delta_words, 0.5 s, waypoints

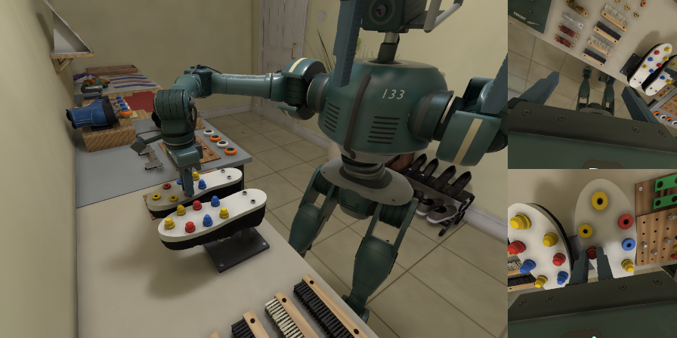R -162 358 497, 1 100 0, -53 1 85, 15. L 136 46 225, 0 100 0, -74 0 68, 110. Base. Camera 527, 0 52 86, 100 -1 0

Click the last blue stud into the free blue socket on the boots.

R up 10 away 1 tipaway 0 open 11 L right 0
